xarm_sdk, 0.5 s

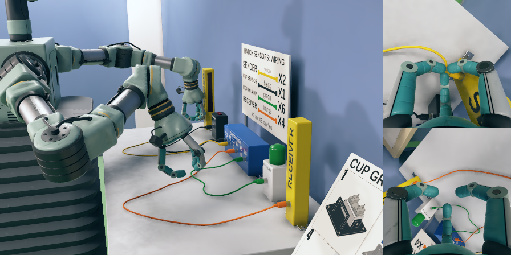R 434 -412 142, 39 -20 -90, -40 84 -36, 34, tips 0 -25 133, 21 12 132, -21 12 133. L 623 425 44, 14 16 -98, 49 85 21, 5, tips 0 9 132, 8 -6 133, -7 -10 133. Base. Camera 241 -1378 530, 19 94 -27, 98 -20 -3
right.set_servo_cartesian([433.7, -411.6, 142.4, -158.4, 14.4, -149.1])
right.set_gripper_position(202)
right.move_thumb(0.0, -25.2, 132.5)
right.move_index(21.4, 12.3, 132.4)
right.move_middle(-21.5, 12.2, 132.5)
left.set_servo_cartesian([622.8, 424.6, 44.3, 167.8, 2.2, 149.7])
left.set_gripper_position(32)
left.move_thumb(0.0, 9.2, 131.8)
left.move_index(8.2, -6.3, 132.6)
left.move_middle(-7.4, -10.1, 132.9)
base.move(0.0, 0.0, 0.0)

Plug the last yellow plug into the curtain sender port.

right.set_servo_cartesian([436.2, -411.3, 141.4, -158.5, 14.4, -149.1])
right.set_gripper_position(201)
right.move_thumb(0.0, -25.1, 132.6)
right.move_index(21.5, 12.4, 132.3)
right.move_middle(-21.5, 12.4, 132.4)
left.set_servo_cartesian([614.7, 421.6, 44.6, 167.7, 2.6, 149.6])
left.set_gripper_position(14)
left.move_thumb(0.0, 9.2, 131.3)
left.move_index(7.2, -4.7, 132.0)
left.move_middle(-8.0, -4.7, 131.8)
base.move(0.7, 0.0, -0.1)
